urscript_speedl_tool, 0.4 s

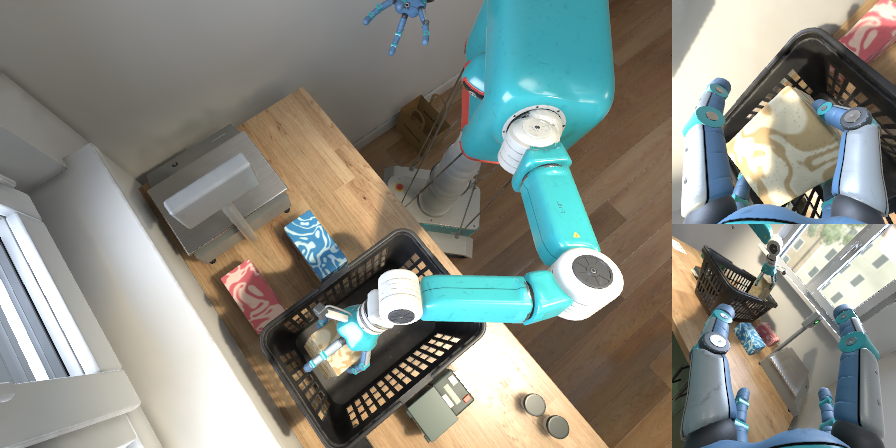R 140 715 692, -38 7 -92, -92 -1 38, 126, tips 0 -73 123, 72 0 123, 0 72 123, -72 0 123. L -1 788 -9, -48 80 -36, -60 0 80, 83, tips 0 47 123, 75 0 121, 0 -49 123, -75 0 121. Camera 1084, 0 96 29, 100 0 0

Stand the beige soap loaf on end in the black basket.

speedl(in_tool([0.000, 0.000, 0.000, 0.00, 0.00, 0.00]), a=5) # right
rq_move(0) # right
set_thumb([0.000, 0.000, 0.000]) # right
set_index([0.000, 0.000, 0.000]) # right
set_middle([0.000, 0.000, 0.000]) # right
set_ring([0.000, 0.000, 0.000]) # right
speedl(in_tool([-0.133, -0.001, 0.172, 0.00, 0.00, 0.00]), a=5) # left
rq_move(117) # left
set_thumb([0.000, 0.000, 0.000]) # left
set_index([0.000, 0.000, 0.000]) # left
set_middle([0.000, 0.000, 0.000]) # left
set_ring([0.000, 0.000, 0.000]) # left
